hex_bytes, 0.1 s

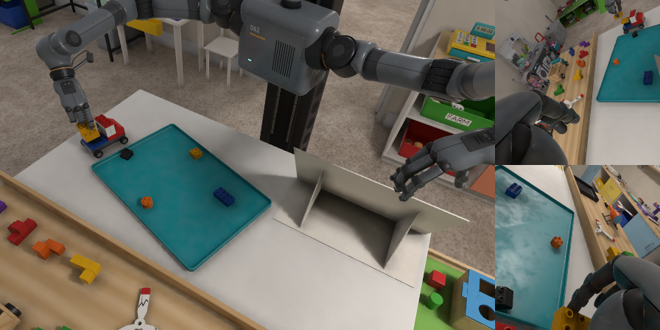R -438 705 809, 2 100 -4, 49 -4 -87, 13, tips 17 26 123, 25 67 125, 6 45 63, -14 43 57. L 371 446 405, 0 100 0, 100 0 4, 96, tips 17 13 122, 29 -106 123, 6 -107 125, -18 -107 121. Base. Camera 1607, 6 72 69, 100 -8 0

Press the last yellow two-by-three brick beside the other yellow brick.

7E079286A7F97FE7CFFEE800800800800800800800800800800800800800800800800800800000800800800800800800800800800800800800800800800
